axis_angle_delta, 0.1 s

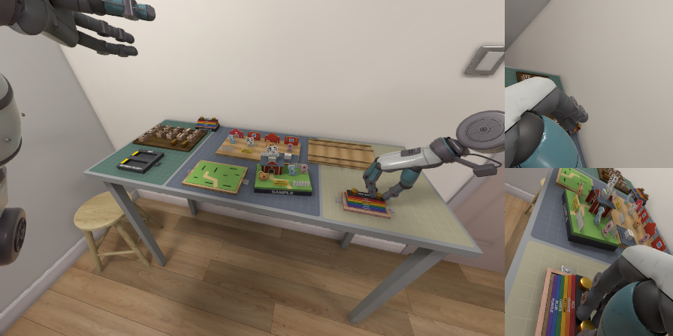R 699 -321 49, -2 -1 -100, 45 89 -2, 12, tips 21 43 153, 33 75 154, 8 76 154. L 657 299 446, 76 -62 -21, -54 -77 33, 119, tips 21 14 152, 30 -130 154, 6 -130 154. Base. Camera 249 12 455, 78 11 -62, 14 -99 0

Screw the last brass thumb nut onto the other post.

right position: -0.1 0.1 -0.1; rotation: 0.00 -0.03 -1.00 15.5; gripper: 0.0; thumb: 0.1 0.4 -0.1; index: 0.0 -0.2 0.0; middle: 0.0 -0.3 -0.1
left position: 0.1 0.0 0.0; rotation: 0.24 0.52 0.82 0.1; thumb: 0.0 0.0 0.0
base: 0.0 0.0 0.0
